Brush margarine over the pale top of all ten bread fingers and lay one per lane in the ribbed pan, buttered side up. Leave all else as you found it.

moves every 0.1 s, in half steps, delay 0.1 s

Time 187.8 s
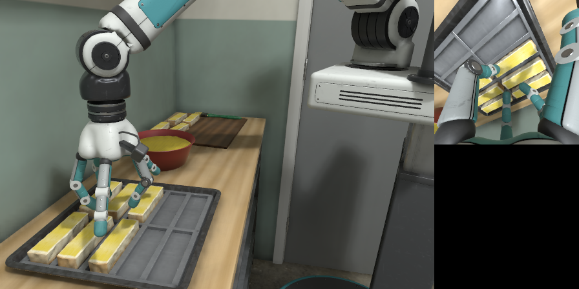C520 R457574378500600499402500518051t500467646i612464629m519527647r480527647l389464631e532452416

R511494608i501500500
R513498610l499500499
R514498611
R513498610
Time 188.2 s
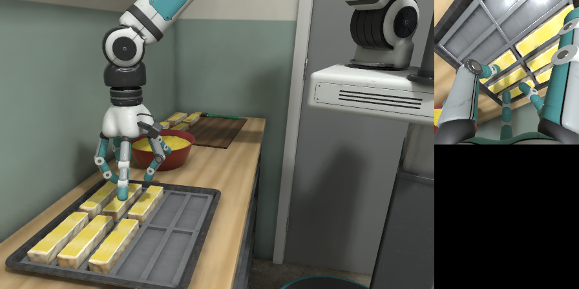C520 R459573404500600499402500519050t500467646i613463629m519527647r480527647l387463629e532444428

R513498610502502501500
R513498610
R513498610
R513498610
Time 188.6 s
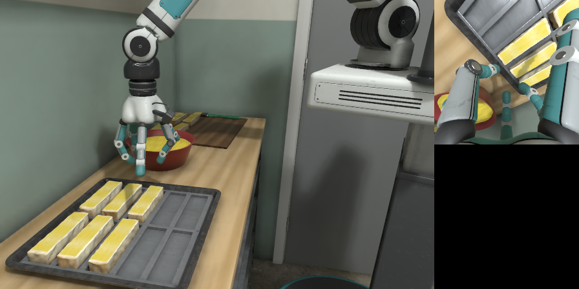C520 R461574425500600500402500519050t500467646i613464629m519527647r480527647l387463629e533439439

R513498610501502498500
R513498610
R513498610
R513498610
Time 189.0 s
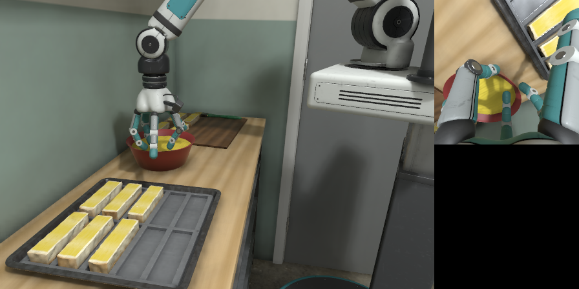C520 R463574452500600500402500520050t500467646i613464629m519527647r480527647l387463629e534437451

R513498610502502501500
R513498610
R514498611
R514500611
